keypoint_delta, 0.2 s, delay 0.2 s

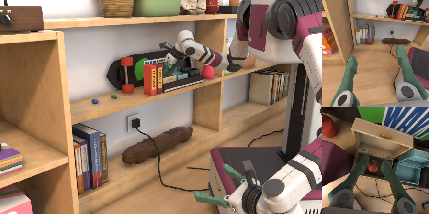R 21 320 1541, -42 82 39, 68 0 74, 33. L 138 448 764, -60 12 79, 72 -36 59, 100. Camera 814, 0 30 95, 100 0 0

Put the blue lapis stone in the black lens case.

R527470471488492507498489517 L500500500
